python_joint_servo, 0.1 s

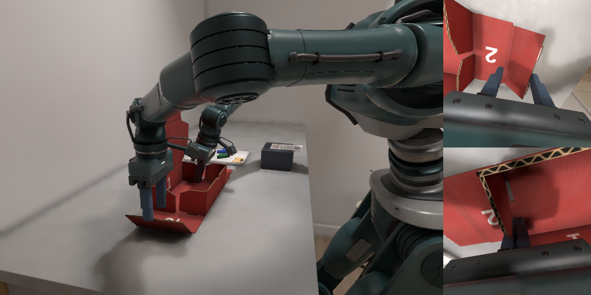R joints 84 23 -111 87 69 -60 72, 522 -90 17, 27 1 -96, -2 100 1, 3. L joints 89 39 -108 86 91 -72 47, 510 220 66, 0 1 -100, -1 100 1, 51. Torso joints 422. Base. Camera 223 740 362, 25 -93 -27, -97 -26 0
right.servo_j([1.459, 0.409, -1.935, 1.522, 1.206, -1.054, 1.252])
right.gripper.move(0.003)
left.servo_j([1.559, 0.684, -1.889, 1.494, 1.584, -1.252, 0.817])
left.gripper.move(0.051)
torso.move(0.422)
base.move(0.000, 0.000, 0.000)

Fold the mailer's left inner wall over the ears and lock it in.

right.servo_j([1.432, 0.400, -1.944, 1.494, 1.205, -1.030, 1.236])
right.gripper.move(0.005)
left.servo_j([1.528, 0.784, -1.840, 1.492, 1.648, -1.202, 0.689])
left.gripper.move(0.013)
torso.move(0.421)
